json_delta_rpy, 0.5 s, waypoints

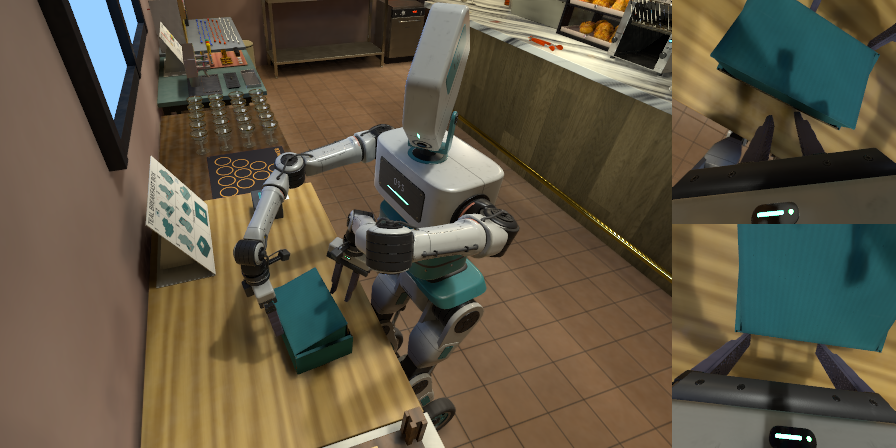R 526 -26 75, -12 0 -99, 3 100 -1, 122. L 318 8 96, 21 -1 -98, 54 -83 12, 38. Base. Camera 681 703 1008, -34 -69 -64, -90 44 0

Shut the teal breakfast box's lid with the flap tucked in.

{"right": {"position": {"x": -1.9, "y": -53.8, "z": 42.3}, "rotation": {"roll": 1.2, "pitch": -3.8, "yaw": -3.5}, "grip": 0.75}, "left": {"position": {"x": 0.8, "y": 0.0, "z": 34.1}, "rotation": {"roll": 0.2, "pitch": 3.9, "yaw": -0.2}}}
